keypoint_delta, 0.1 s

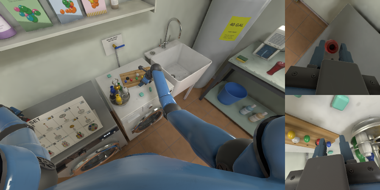R -13 692 592, -47 87 17, -35 0 -94, 33. L -874 707 290, -46 87 20, 40 0 92, 36. Base. Camera 813, 0 83 56, 100 0 0

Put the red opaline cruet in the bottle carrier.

L500500500485499467514499533 B500500500
